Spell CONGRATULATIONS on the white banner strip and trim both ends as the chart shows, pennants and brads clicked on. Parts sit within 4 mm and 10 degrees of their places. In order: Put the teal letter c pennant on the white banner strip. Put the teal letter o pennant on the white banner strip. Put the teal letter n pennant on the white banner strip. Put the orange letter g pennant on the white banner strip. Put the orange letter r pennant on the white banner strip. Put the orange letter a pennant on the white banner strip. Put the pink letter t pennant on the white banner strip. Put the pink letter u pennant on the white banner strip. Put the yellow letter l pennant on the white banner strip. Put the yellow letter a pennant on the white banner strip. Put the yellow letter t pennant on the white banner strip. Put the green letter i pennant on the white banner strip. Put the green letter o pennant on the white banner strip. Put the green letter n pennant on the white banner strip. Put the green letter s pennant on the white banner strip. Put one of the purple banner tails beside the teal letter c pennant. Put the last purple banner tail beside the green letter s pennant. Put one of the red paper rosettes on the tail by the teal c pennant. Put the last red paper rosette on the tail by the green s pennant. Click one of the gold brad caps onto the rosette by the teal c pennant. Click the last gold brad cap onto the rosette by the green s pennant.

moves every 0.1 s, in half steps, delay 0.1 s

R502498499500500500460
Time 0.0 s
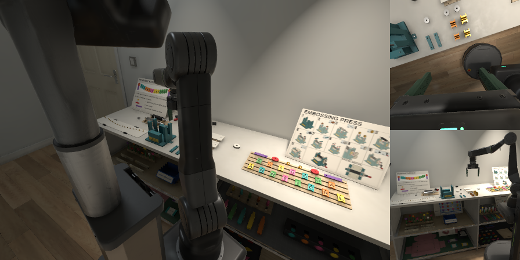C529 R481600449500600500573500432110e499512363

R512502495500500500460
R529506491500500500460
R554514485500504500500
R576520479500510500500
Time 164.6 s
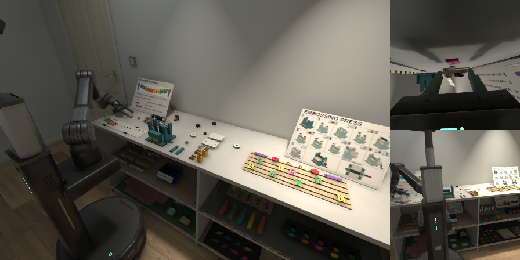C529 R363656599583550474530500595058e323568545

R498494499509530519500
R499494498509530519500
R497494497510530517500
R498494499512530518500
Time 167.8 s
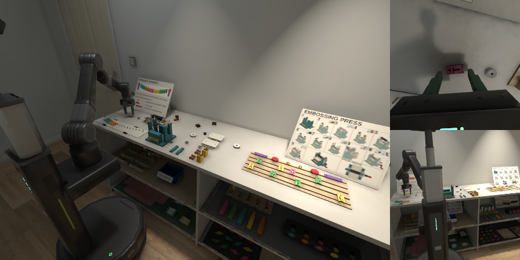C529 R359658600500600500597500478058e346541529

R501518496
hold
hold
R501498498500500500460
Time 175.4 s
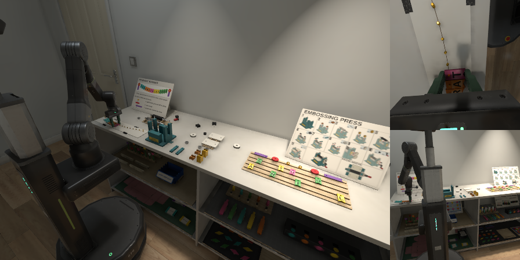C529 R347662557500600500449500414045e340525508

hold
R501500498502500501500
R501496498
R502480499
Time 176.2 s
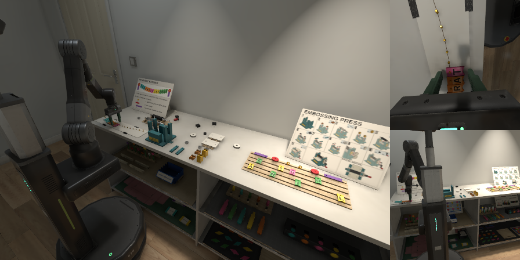C529 R348655557500600500449500414057e341522502

R570458471
R584456467
R590454466
R594454465
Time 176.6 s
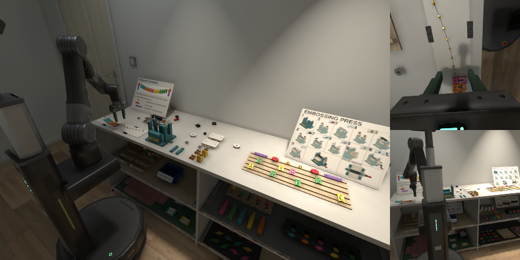C529 R362646551499600500449500414057e348517493

R595454463
R595452463
R594452465
R594454465499502498500
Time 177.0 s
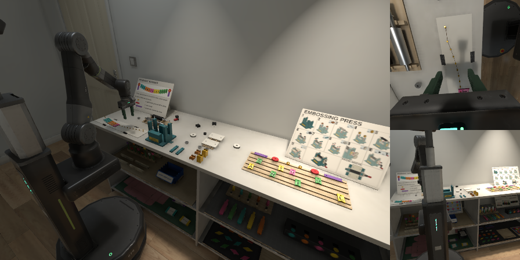C529 R382636544499600500449500414057e355514482

R594456465
R596458466
R597462464
R599468464
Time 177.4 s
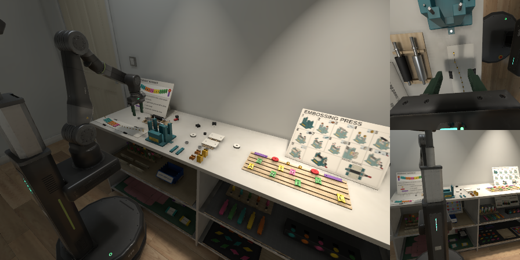C529 R403626536499600500448500415057e360512476

R601472465
R601478463
R602482461500502500500
R604488462
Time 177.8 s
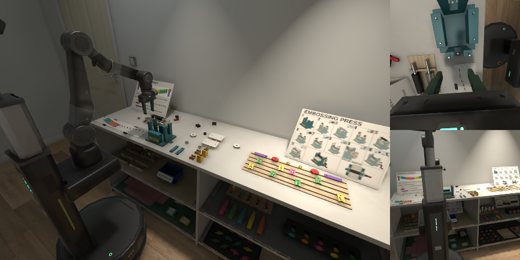C529 R425620528499600500448500415057e366513475

R604494462499502498500
R601498463
R601500463
R602504461
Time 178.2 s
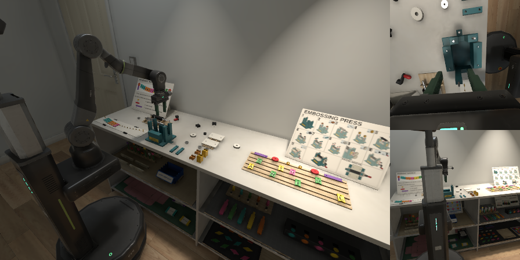C529 R447619520499600500447500415057e378516478

R602508461
R599512462
R599516462
R599520462501502498500
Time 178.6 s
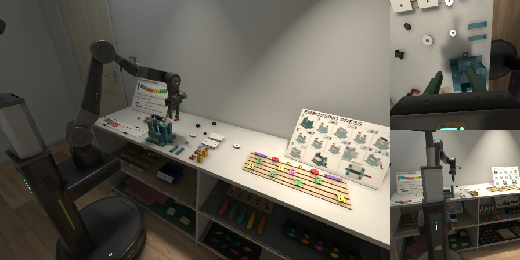C529 R470620512499600500447500415057e392522480

R597526462
R595530463
R594532465
R592534465
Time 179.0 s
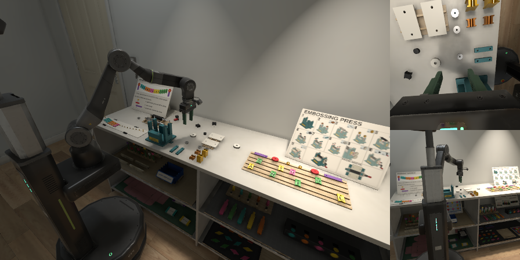C529 R492626504499600500446500416057e409532481

R592536465
R593538463
R592538465
R588536466
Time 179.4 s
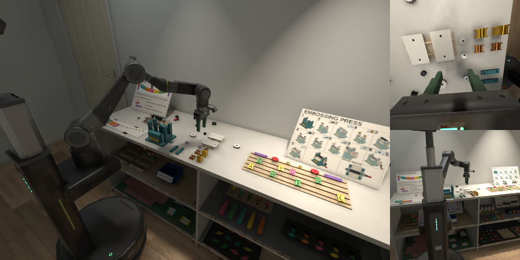C529 R513635496499600500446500416057e426547481

R581532468
R563524475
R542516484
R519506493
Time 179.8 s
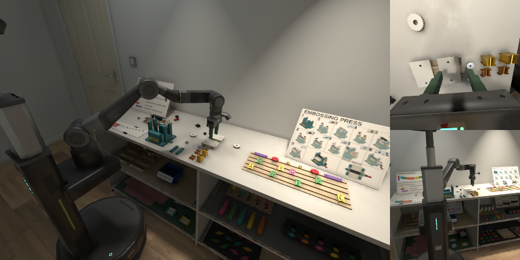C529 R531642489499600500446500416057e440565479

R503500497
hold
hold
hold
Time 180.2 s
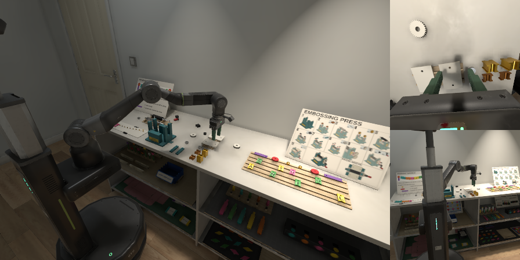C529 R533643488500600500446500416057e442569479

hold
R496498501
R495498503
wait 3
B500498500
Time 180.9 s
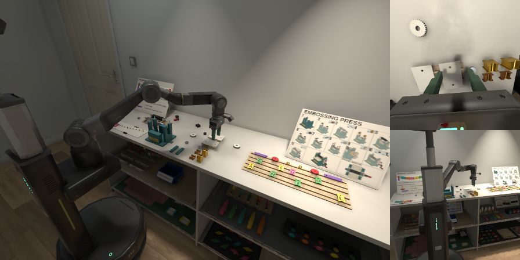C529 R533643489500600500446500416057e442568479

B500492500
B500483500
B500473500
B500464500
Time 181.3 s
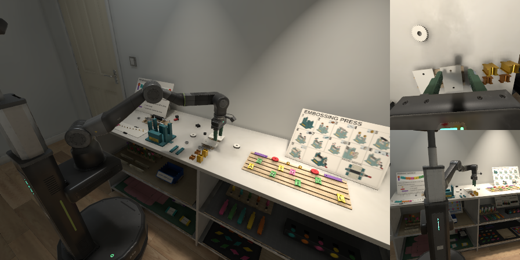C529 R537643486500600500446500416057e445568478

B500457499
B500450499
B499444500
B499439500
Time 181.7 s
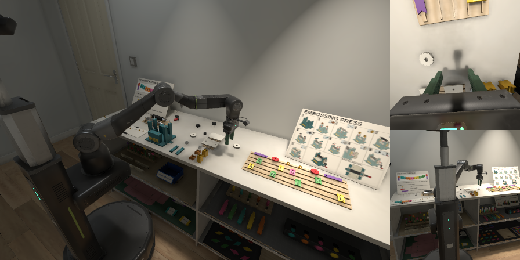C529 R555643476500600500446500416057e461569468

B500435499
B500432499
B500431499
B500431500
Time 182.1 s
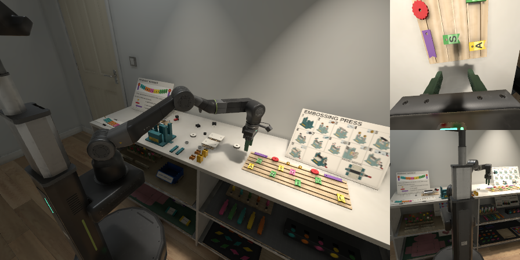C529 R580643461500600500446500416057e485568453

B500433500
B499435499
B499439499
B500444500
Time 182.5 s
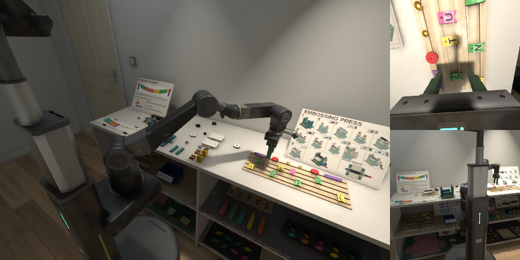C529 R605643445500600500445500416057e511568438

B500450500
B500456499
B500464499
B500472500
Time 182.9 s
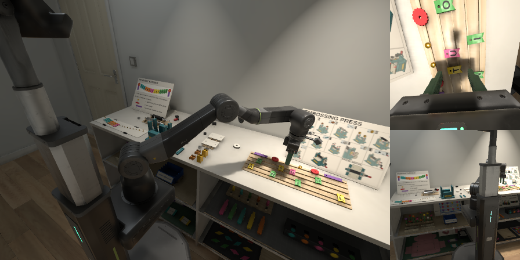C529 R623643434500600500445500416057e530568427

B500481500
B500491500
hold
hold
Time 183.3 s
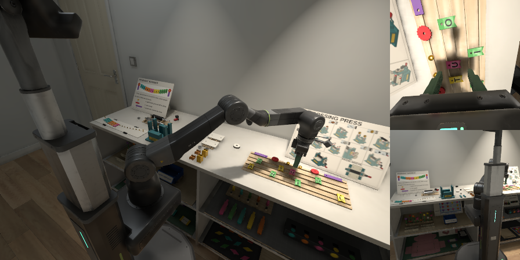C529 R629643431500600500445500416057e538568422

hold
hold
R500514500
R499532502
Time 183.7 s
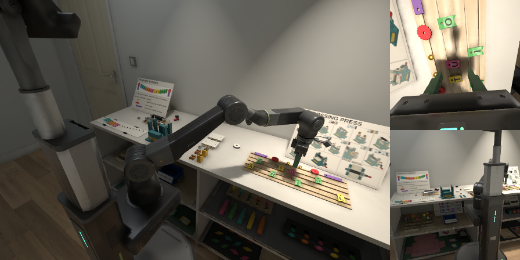C529 R629643431500600500445500416057e538568422

R501554502
R501564502
R500556500
R498536499
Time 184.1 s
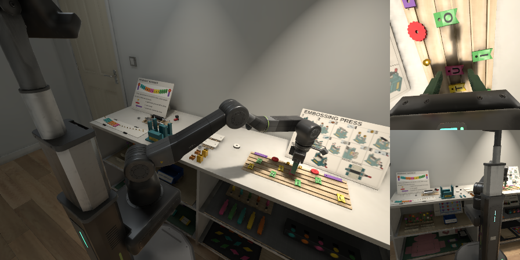C529 R630656431499600500445500416057e540573423

R498516499
hold
hold
R498496499500498500460
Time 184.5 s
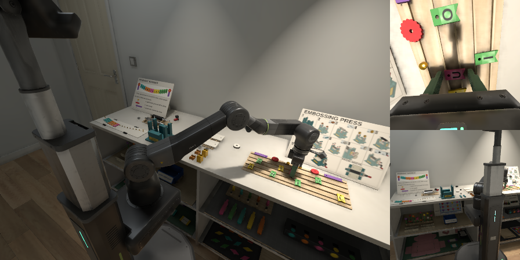C529 R630659431500600500445500416057e541575423

R498498499500498500460
R496498499500500500460
hold
hold
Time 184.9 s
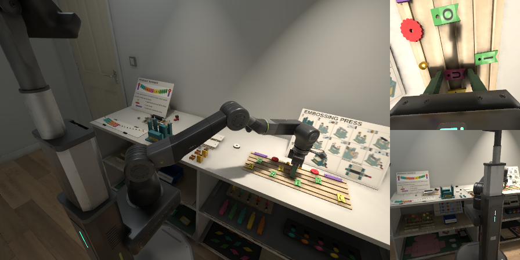C529 R630659431500600500446500416047e541575423

R498498499500500500490
R498496499500500500490
R498484499500500500490
R498468499
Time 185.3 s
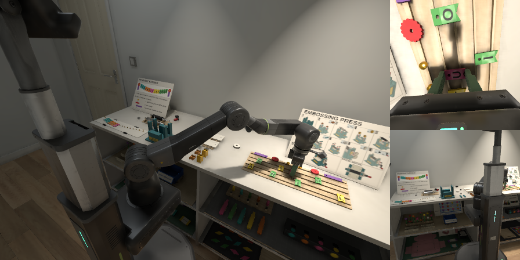C529 R630659431499600500446500416045e541575423

R498462499
R496466499
R496480499
hold
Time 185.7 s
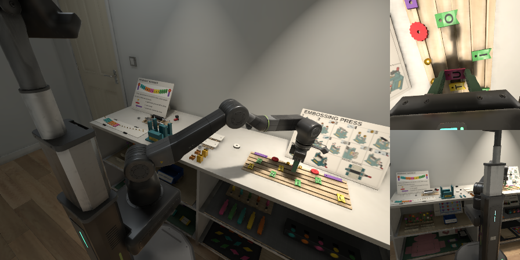C529 R630652431499600500446500416045e540573423

hold
R483494510499500498500
R463490521
R438486537
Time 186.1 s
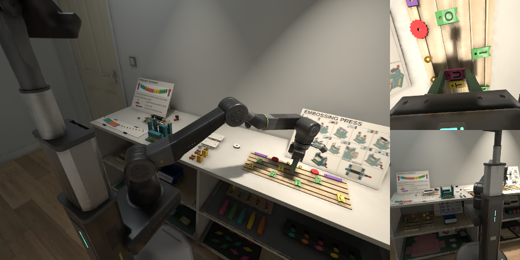C529 R627651433500600500446500416045e539571423

R419486547
R408482556
R404480557
R404482557
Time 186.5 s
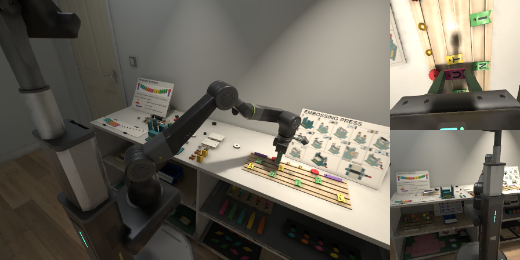C529 R610648444501600499446500416045e527555428

R404482557
R404482557
R404482557
R403482559
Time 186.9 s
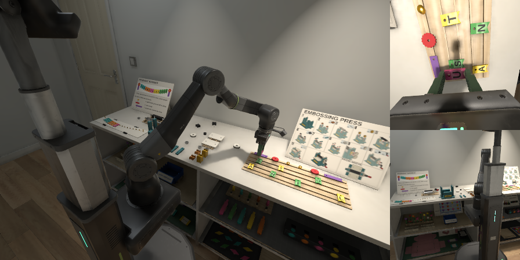C529 R589645457501600499446500416045e513542432

R405484559
R404484557
R404484557
R403484559
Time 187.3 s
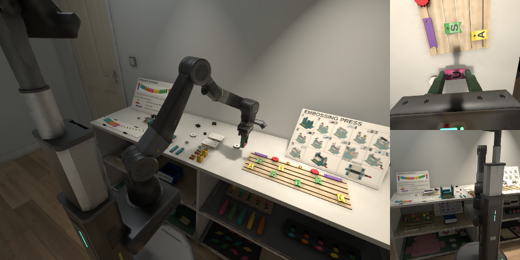C529 R569642470501600499446500416045e500533436

R405484559502498501500
R406484558
R404486557
R403486559
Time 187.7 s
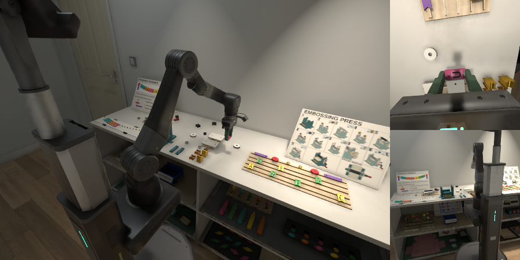C529 R548639483501600500446500416045e487528439

R405486559
R406486558
R406486558
R404486557499498502500
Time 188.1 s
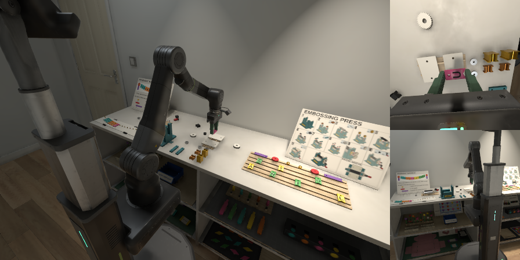C529 R528636496501600500446500416045e475524441

R404486557
R406484558
R406486558
R406486558
